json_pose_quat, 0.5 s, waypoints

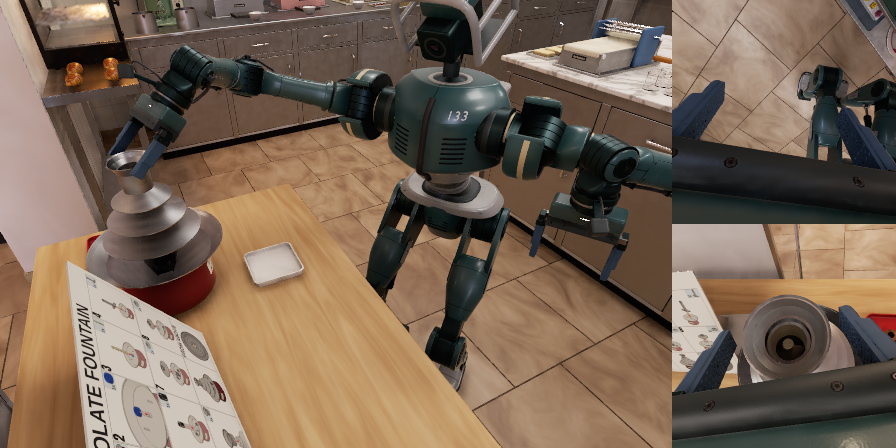R 648 -364 322, 74 -18 -64, -24 -97 0, 102. L 279 359 151, 0 0 -100, 0 -100 0, 110. Base. Camera 1003 349 668, -66 -47 -58, -56 83 -2
{"right": {"position": [0.648, -0.364, 0.322], "rotation": [0.051, 0.900, -0.109, 0.419], "gripper": 0.102}, "left": {"position": [0.279, 0.359, 0.151], "rotation": [0.001, 1.000, 0.000, 0.002], "gripper": 0.110}, "base": [0.000, 0.000, 0.000]}

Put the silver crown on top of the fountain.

{"right": {"position": [0.593, -0.351, 0.375], "gripper": 0.110}}
